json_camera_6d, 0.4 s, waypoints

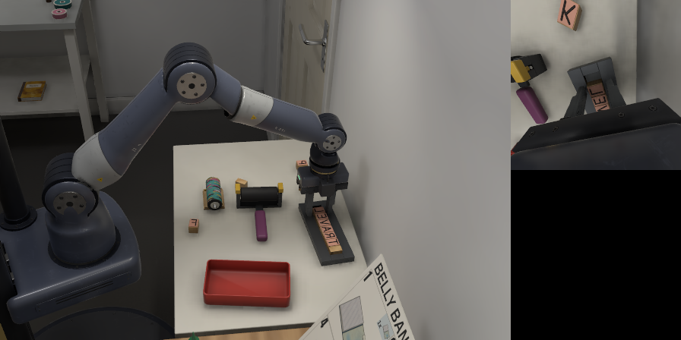R 153 94 1449, -2 78 62, 98 -11 17, 39. Base. Camera 1000, 1 -78 -62
{"arm": {"position": [0.153, 0.094, 1.449], "rotation": [-0.204, -0.614, 0.762, 0.979, -0.111, 0.172], "gripper": 0.039}, "base": [0.000, 0.000, 0.000]}

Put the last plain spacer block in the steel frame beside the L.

{"arm": {"position": [0.146, 0.037, 1.411], "rotation": [-0.097, -0.623, 0.776, 0.995, -0.044, 0.089], "gripper": 0.039}, "base": [0.000, 0.000, 0.001]}
